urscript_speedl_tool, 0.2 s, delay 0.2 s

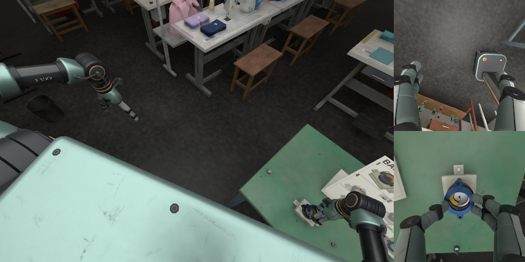R 529 806 54, 0 100 0, -77 0 -64, 37, tips 0 -26 145, 12 28 146, -12 28 146. L -328 579 424, 0 100 0, 92 0 -39, 126, tips 0 75 145, 12 -74 147, -12 -74 147. Base. Camera 1689, 0 87 50, 100 0 0

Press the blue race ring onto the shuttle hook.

speedl(in_tool([-0.001, 0.004, 0.025, 0.00, 0.00, 0.00]), a=5) # right
rq_move(209) # right
set_thumb([0.000, 0.000, 0.000]) # right
set_index([0.000, 0.000, 0.000]) # right
set_middle([0.000, 0.000, 0.000]) # right
speedl(in_tool([0.000, 0.000, 0.000, 0.00, 0.00, 0.00]), a=5) # left
rq_move(0) # left
set_thumb([0.000, 0.000, 0.000]) # left
set_index([0.000, 0.000, 0.000]) # left
set_middle([0.000, 0.000, 0.000]) # left
set_base([0.000, 0.000, 0.00])
